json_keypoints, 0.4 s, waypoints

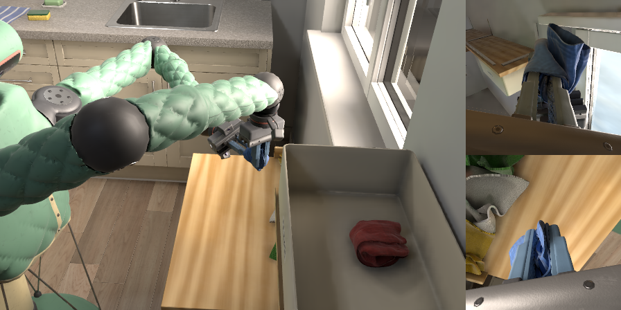R 675 271 209, -1 1 -100, -62 -79 0, 14. L 638 298 216, 79 -61 5, 56 75 35, 12. Camera 897 -751 933, -23 79 -56, 96 29 3
{"right": {"points": [676.3, 269.9, 329.3, 685.5, 284.8, 209.4, 664.3, 257.7, 209.3]}, "left": {"points": [543.6, 371.3, 209.7, 647.4, 310.2, 221.6, 629.4, 285.9, 210.4]}}

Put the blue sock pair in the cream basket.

{"right": {"points": [676.5, 269.8, 329.6, 685.4, 284.4, 209.7, 664.6, 257.8, 209.6]}, "left": {"points": [523.8, 385.4, 208.1, 628.0, 324.8, 218.9, 609.5, 299.8, 209.5]}}
